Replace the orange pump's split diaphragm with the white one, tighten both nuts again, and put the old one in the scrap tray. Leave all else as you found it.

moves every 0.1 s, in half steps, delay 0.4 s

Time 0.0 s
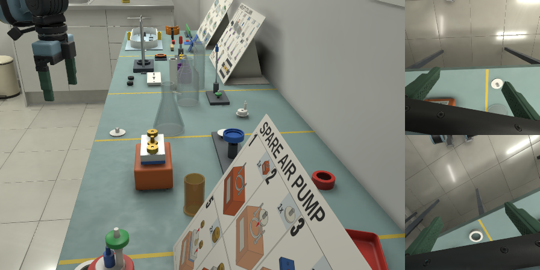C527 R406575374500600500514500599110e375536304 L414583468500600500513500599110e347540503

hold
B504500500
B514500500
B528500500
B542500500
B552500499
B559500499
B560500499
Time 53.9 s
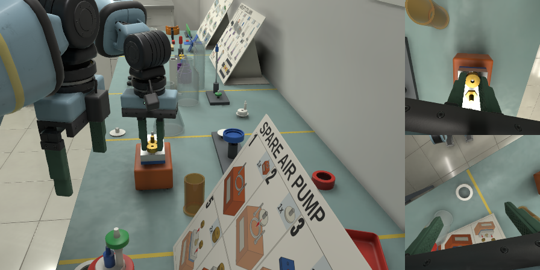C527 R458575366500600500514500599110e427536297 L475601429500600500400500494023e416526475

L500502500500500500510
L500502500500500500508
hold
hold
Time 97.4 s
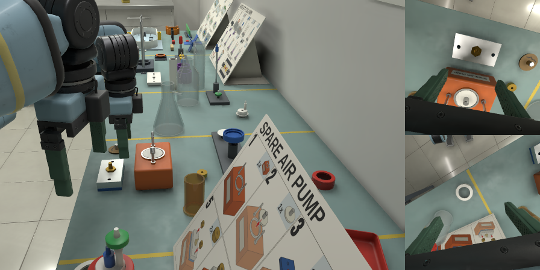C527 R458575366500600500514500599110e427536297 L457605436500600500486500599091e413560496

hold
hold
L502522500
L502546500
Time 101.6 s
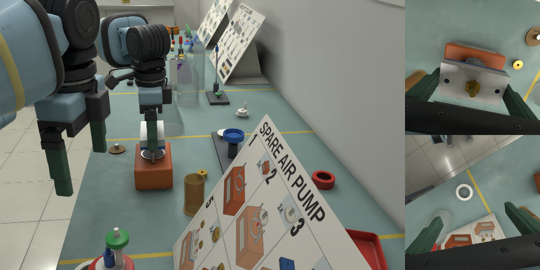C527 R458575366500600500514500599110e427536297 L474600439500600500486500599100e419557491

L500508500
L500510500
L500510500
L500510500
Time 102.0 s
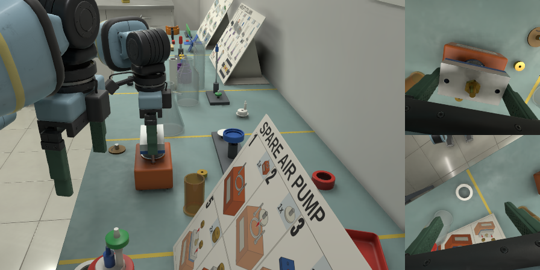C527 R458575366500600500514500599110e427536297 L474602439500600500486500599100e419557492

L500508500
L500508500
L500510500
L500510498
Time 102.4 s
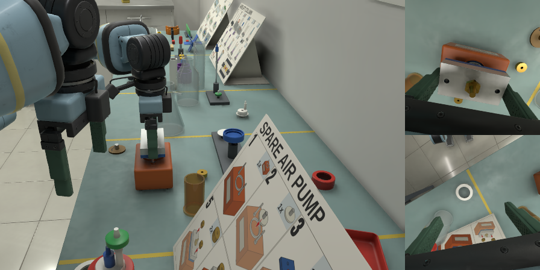C527 R458575366500600500514500599110e427536297 L474605439500600500486500599100e419558492

L500510498
L500508500
hold
L500502500
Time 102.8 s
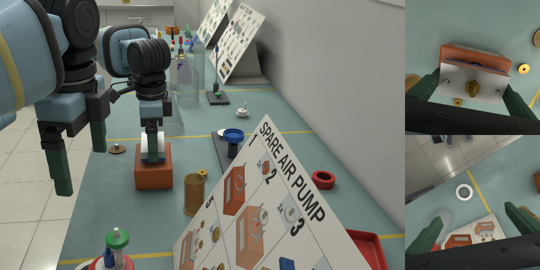C527 R458575366500600500514500599110e427536297 L474607439500600500486500599100e419559492

hold
hold
L500498500
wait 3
L500500500500500500510
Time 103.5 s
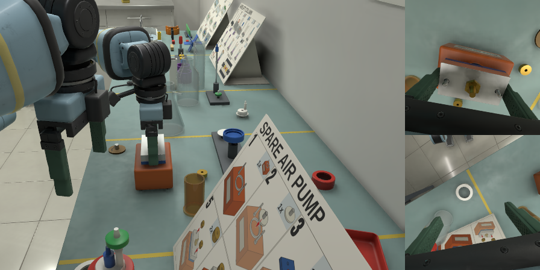C527 R458576366500600500514500599110e427536297 L474608439500600500486500599100e419559492

hold
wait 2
L500494500
L500472500
L498452500
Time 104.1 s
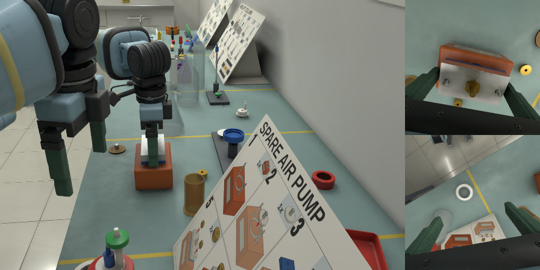C527 R458575366500600500514500599110e427536297 L474608439500600500486500599110e419559492

L498444500
L500452500
L500474500
hold
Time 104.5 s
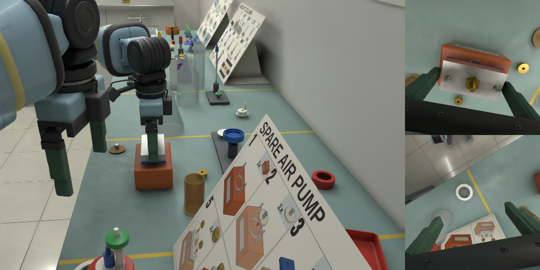C527 R458575366500600500514500599110e427536297 L474604439500600500486500599110e419558492

hold
L530500502500484498460
L560502501500466498460
L582516501500452500460e545496461
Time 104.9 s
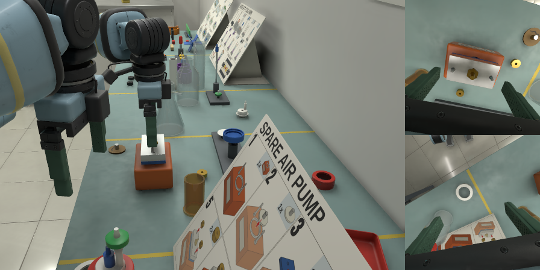C527 R458575366500600500514500599110e427536297 L474596439500600500486500599110e419554491

L592534501500446502460e553506455
L590548501500446500463
L580558501500446498500
L554564501500452500500
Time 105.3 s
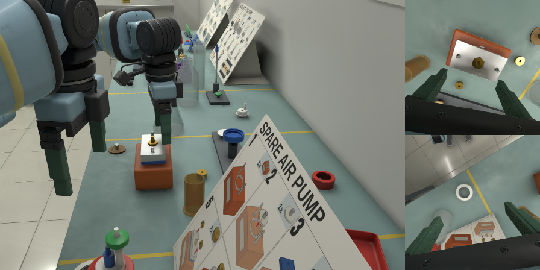C527 R458575366500600500514500599110e427536297 L482597439500600500470500595080e422553488

L530560500500462500500
L512536500500480498500
L504512500500494498500
hold
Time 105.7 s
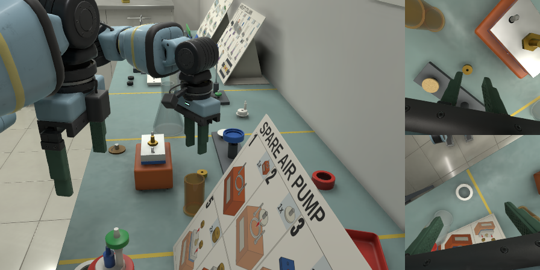C527 R458575366500600500514500599110e427536297 L500608439500600500434500575036e433555478

hold
L498518500
L498536500
L498538498
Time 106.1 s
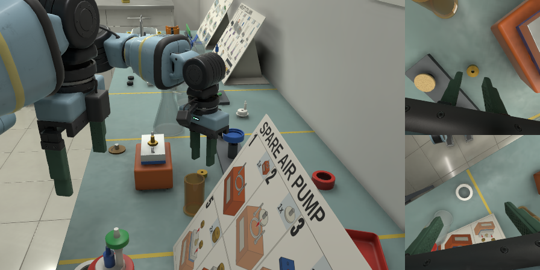C527 R458575366500600500514500599110e427536297 L503614439500600500425500566036e435557476

L500528498
L500522500
L500518502
hold
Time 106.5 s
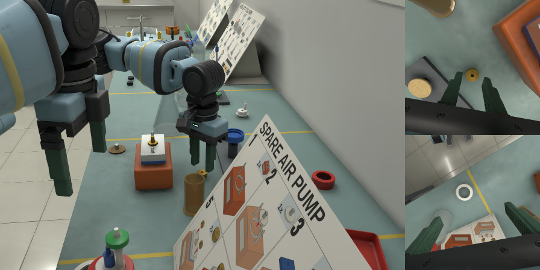C527 R458575366500600500514500599110e427536297 L502619439500600500425500566036e435558476

hold
hold
L500500500500500500464
hold
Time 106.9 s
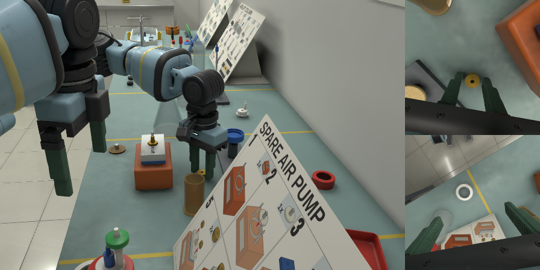C527 R458575366500600500514500599110e427536297 L502624439500600500425500566036e436560476

hold
hold
L500488500500498500500
L500468500500496500500
L496442498500486500500e494486502
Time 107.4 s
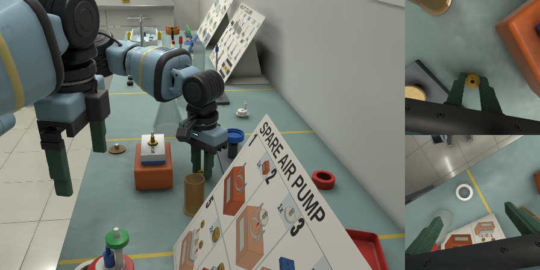C527 R458575366500600500514500599110e427536297 L502624439500600500425500566024e436560476

L486420494500468500500
L468412488500456500500
L444418479500450500500
L424436473500448502500
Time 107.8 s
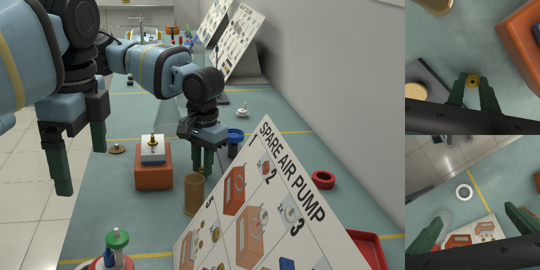C527 R458575366500600500514500599110e427536297 L502620439500600500424500565024e436559476

L412452469500448502500
L414472469500454502500
L426490473500460502500e474498522
L450500483500472502500
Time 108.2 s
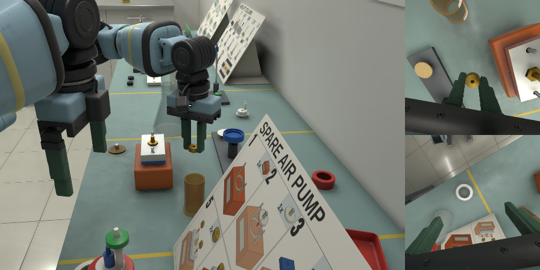C527 R458575366500600500514500599110e427536297 L496603436501600500408501540024e431552479

L478502492
hold
hold
hold
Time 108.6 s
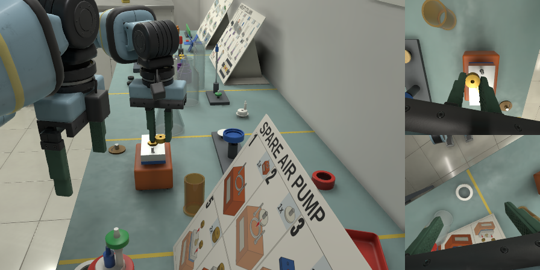C527 R458575366500600500514500599110e427536297 L478596430501600500400501506024e424549484

L500504500
L500508500
L500510502
L500510502498498500500
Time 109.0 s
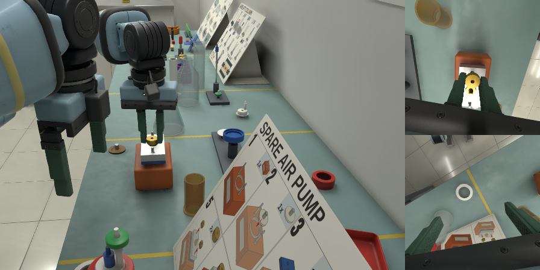C527 R458575366500600500514500599110e427536297 L475596429500600500400500501024e423549485

L500512502
L500512500500500500500
L500510500
L500512500
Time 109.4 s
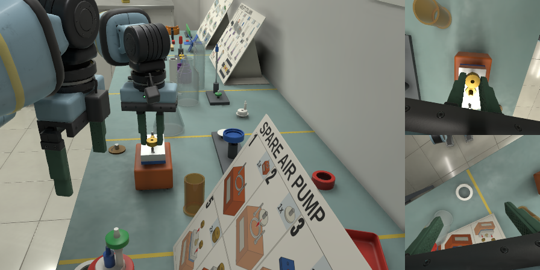C527 R458575366500600500514500599110e427536297 L475598429500600500400500501024e423549485

L500512500
hold
hold
L500508502500544500500
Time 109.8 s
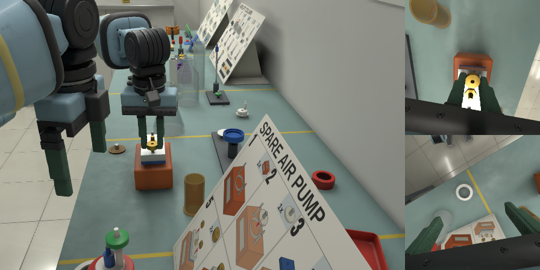C527 R458575366500600500514500599110e427536297 L475600429500600500400500501024e423551486

L500508502500590500500e504512502
L500508502500606500500e504516504
L500508502500608500500e502514504
L500508502500610498500e502512502
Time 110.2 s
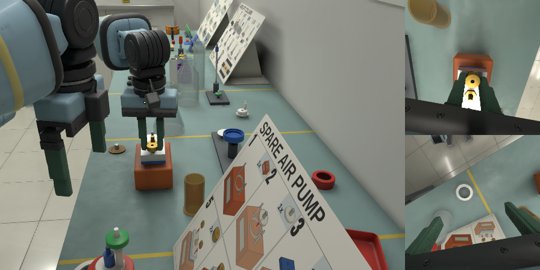C527 R458575366500600500514500599110e427536297 L475601429500600500400500501024e423550486

L500508502500608498500e502510502
L500508502502608500500e502508502
L498506502502608500500e502510502
L498506502500610500500
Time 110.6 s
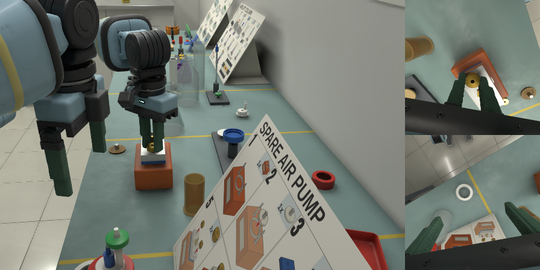C527 R458576366500600500514500599110e427536297 L475601429500600500425500567024e424552486

L498506502500610500500
L498506504502608500500
L498506504502608500500e502510502
L500506504502608500500
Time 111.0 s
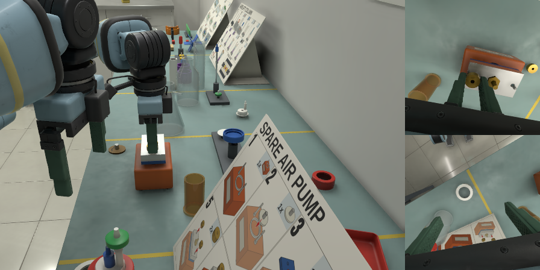C527 R458576366500600500514500599110e427536297 L475601429500600500496500600024e425554486

L500506504502610500500e502510502
L500506504502610498500
L500504504500608498500e500512504
L500504504500608498500
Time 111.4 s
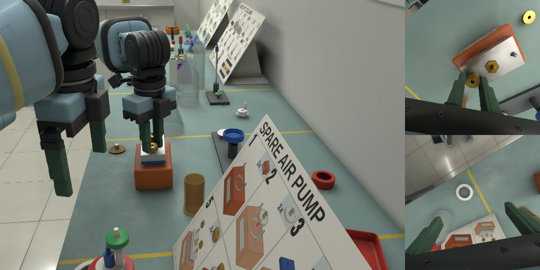C527 R458575366500600500514500599110e427536297 L475601429500600500569500572024e425555486

L500504504502608498500
L500504504502608498500e502508500
L500504504502610498500
L502504504500608498500
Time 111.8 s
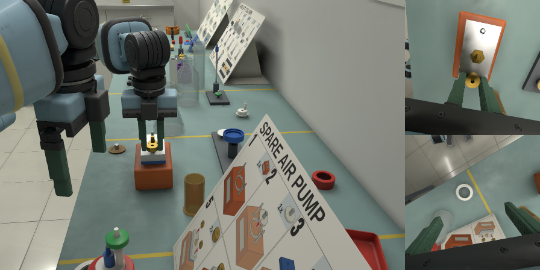C527 R458575366500600500514500599110e427536297 L475601429500600499599500490024e425557487

L502504504500610498500e502512502
L502502504500610498500
L502502504500608498500
L502502504500608498500e500508502
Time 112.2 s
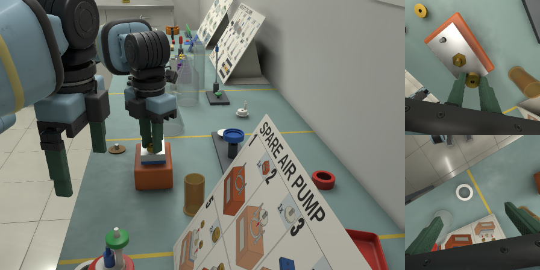C527 R458576366500600500514500599110e427536297 L475601429500600500569500428024e426558486

L502502502500602498500
L502502502500566498500
hold
L502502502500504500500
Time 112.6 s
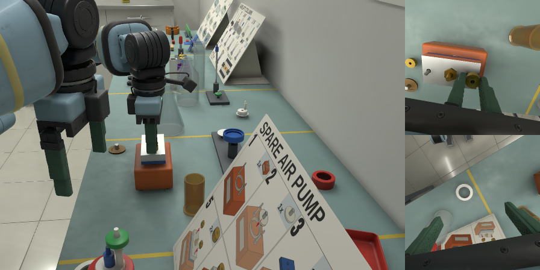C527 R458575366500600500514500599110e427536297 L475601429500600500496500400024e426559487

hold
hold
L502502502500500500510
L502502502500500500507
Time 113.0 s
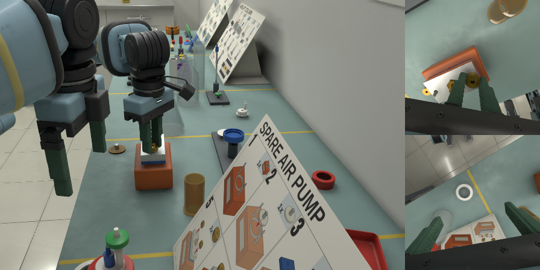C527 R458575366500600500514500599110e427536297 L475601429500600500450500414024e426560487

hold
hold
L500500500500492500500
L500500500500456500500
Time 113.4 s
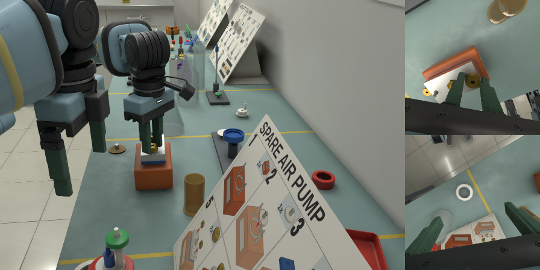C527 R458575366500600500514500599110e427536297 L475601429500600500449500414031e426560487

L500500500500416500500e500500500
L500500500500396500500
L500500500500392502500
L500498498500392502500e500494498
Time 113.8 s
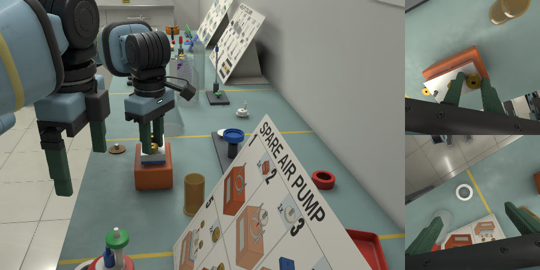C527 R458575366500600500514500599110e427536297 L475601429500600500455500411031e426560487

L500500498500392500500
L500500500500392500500
L498498500500392502500e498492500
L500500500500392502500
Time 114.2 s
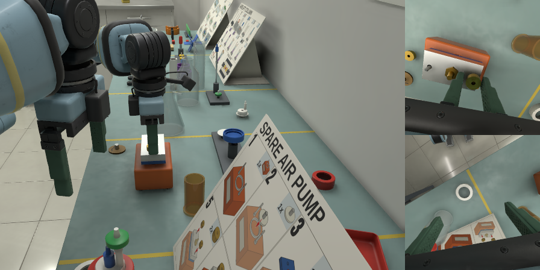C527 R458575366500600500514500599110e427536297 L475601429500600500529500404031e426559487

L500502500500392500500e500500500
L500500500500392500500
L500500500500392500500
L500498500500392500500
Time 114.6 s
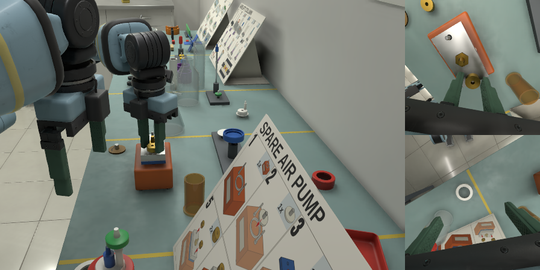C527 R458575366500600500514500599110e427536297 L475601429500600500589500455031e425558487

L500500500500392502500e498494500
L500500500498394502500
L500502500498394500500e498496500
L500500500500392500500
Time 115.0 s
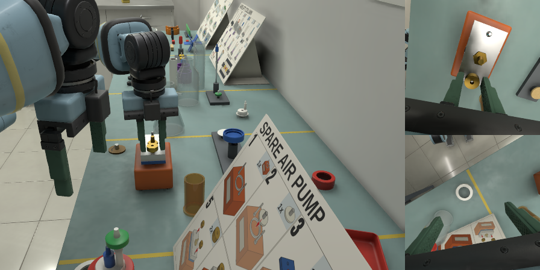C527 R458575366500600500514500599110e427536297 L475601429500600500594499533031e425556486

L500500500500392502500e500494498
L500500498500392502500
L500500500500392500500e498496500
L500498500500392500500
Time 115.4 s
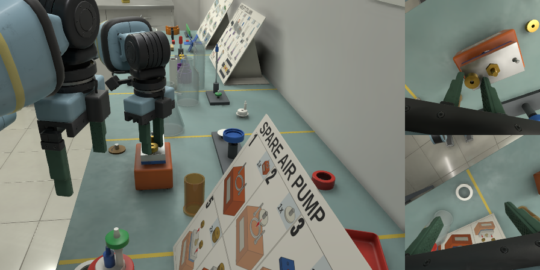C527 R458575366500600500514500599110e427536297 L475601429500600500542500591031e425555486

L500500500500392500500
L500500500500394500500e498494500
L500500500500392500500
L500502500500394502500
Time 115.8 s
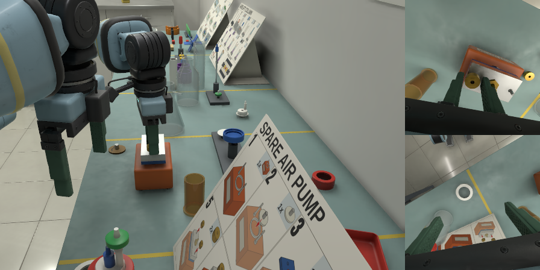C527 R458576366500600500514500599110e427536297 L475601429500600500463500593031e424553486

L500500498498400500500e498494498
L500498498500436500500
L500500500500478500500
hold
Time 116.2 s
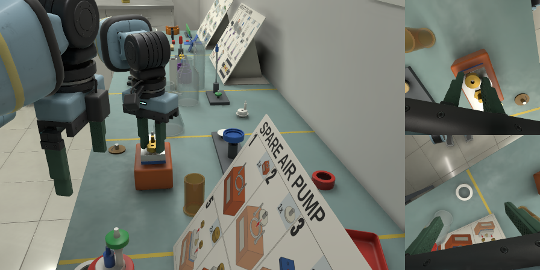C527 R458575366500600500514500599110e427536297 L475601429500600500407500538031e424552486

hold
L500500502500500500469
hold
L500500500
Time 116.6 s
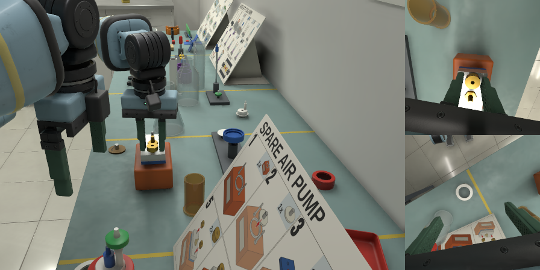C527 R458575366500600500514500599110e427536297 L475601429500600500400500500031e424550485

hold
L500500500500524500500
L500500500500568500500
L500500500500598500500e504512502
L500500500500606498500
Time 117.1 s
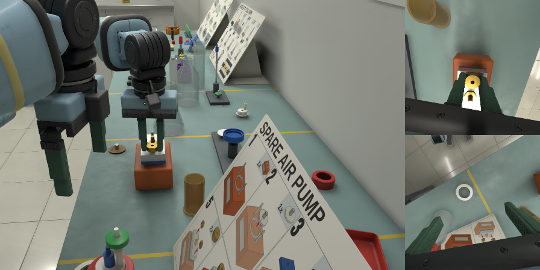C527 R458575366500600500514500599110e427536297 L475601429500600500400500500024e424551486

L500500500500608498500
L500500500500608500500
L500500500500606500500e504514502
L500500500500606498500
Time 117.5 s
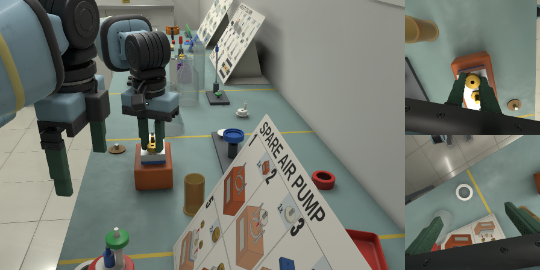C527 R458575366500600500514500599110e427536297 L475601429500600500409500542024e424552486

L500500500500608498500
L500500500500608498500
L500500500500610500500e502510502
L500500500500608500500
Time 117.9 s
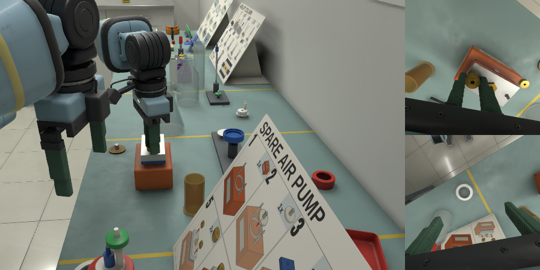C527 R458575366500600500514500599110e427536297 L475601429500600500476500597024e425554486

L500500500500606500500
L500500500500608498500e502506500
L500500500500610498500
L500500500500608498500e502510502
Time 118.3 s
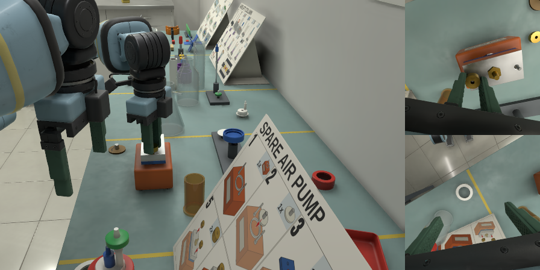C527 R458575366500600500514500599110e427536297 L475601429500600500546500589024e425555486

L500500500500608498500
L500500500500608498500
L500500500500608498500e502508500
L502500500500608498500
